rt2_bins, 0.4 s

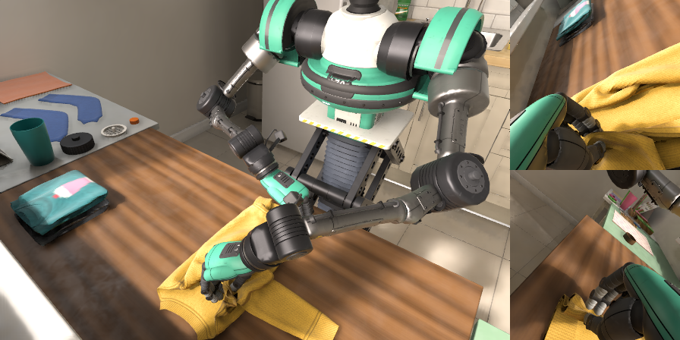R 377 63 25, 0 20 -98, 1 98 20, 4, tips 15 38 124, 21 57 125, 4 58 125, -12 56 121, -27 57 109. L 605 59 31, 0 -1 -100, -31 95 0, 1, tips 16 -41 123, 21 -58 125, 4 -57 125, -12 -56 121, -28 -58 109. Base. Camera 874 333 563, -64 -51 -58, -63 78 0

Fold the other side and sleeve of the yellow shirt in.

0 128 124 129 128 128 128 202 128 124 128 128 133 128 128 132 128 128 134 129 129 135 128 129 124 129 128 128 128 200 128 134 128 128 123 128 128 123 128 128 123 128 128 122 128 128 128 128
